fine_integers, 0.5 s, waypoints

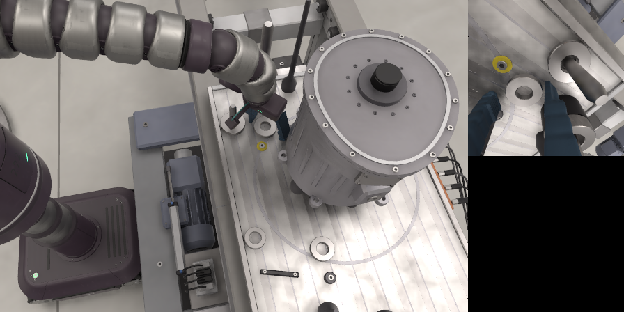R 739 70 18, 7 21 -97, -74 67 9, 86. Camera 577 -437 906, 8 41 -91, 98 -19 0
73885,6962,1846,-11912,27334,2513,8632

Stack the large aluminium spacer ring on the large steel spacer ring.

74149,6756,1776,-11911,27305,2500,5133
